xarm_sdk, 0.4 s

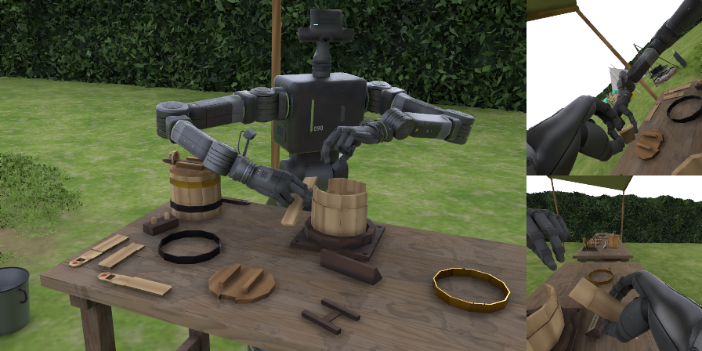R 484 -303 195, -5 67 -74, 88 38 28, 38, tips 15 19 124, 23 73 125, 6 73 125, -10 43 56, -22 42 51. L 436 -186 271, 11 -63 -77, -1 77 -64, 21, tips 15 -29 125, 24 -65 125, 6 -65 126, -10 -40 66, -21 -39 60. Base. Camera 1555 -809 638, -89 34 -31, 36 93 0
right.set_servo_cartesian([483.9, -303.0, 194.6, 159.4, -37.5, 126.2])
right.set_gripper_position(340)
right.move_thumb(14.8, 19.4, 124.3)
right.move_index(23.2, 72.9, 125.0)
right.move_middle(5.8, 72.6, 125.3)
right.move_ring(-10.2, 42.9, 56.1)
right.move_little(-21.9, 41.7, 50.9)
left.set_servo_cartesian([436.4, -185.5, 270.6, -140.3, 4.2, -175.4])
left.set_gripper_position(183)
left.move_thumb(14.6, -29.2, 124.8)
left.move_index(24.0, -64.9, 125.2)
left.move_middle(6.5, -64.9, 125.6)
left.move_ring(-9.8, -40.4, 66.0)
left.move_little(-21.0, -38.8, 59.6)
base.move(0.0, 0.0, 0.0)

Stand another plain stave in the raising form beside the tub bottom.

right.set_servo_cartesian([481.2, -299.6, 207.1, 160.1, -45.8, 112.8])
right.set_gripper_position(209)
right.move_thumb(16.2, 30.4, 122.3)
right.move_index(22.8, 68.3, 124.2)
right.move_middle(5.6, 66.8, 123.6)
right.move_ring(-10.6, 42.3, 55.9)
right.move_little(-21.3, 41.3, 51.0)
left.set_servo_cartesian([459.3, -223.3, 276.9, -135.5, 7.9, -176.1])
left.set_gripper_position(184)
left.move_thumb(14.6, -28.9, 124.8)
left.move_index(24.0, -64.7, 125.2)
left.move_middle(6.4, -64.9, 125.6)
left.move_ring(-9.8, -40.6, 65.5)
left.move_little(-20.8, -38.8, 59.7)
base.move(-0.1, 0.2, 0.0)
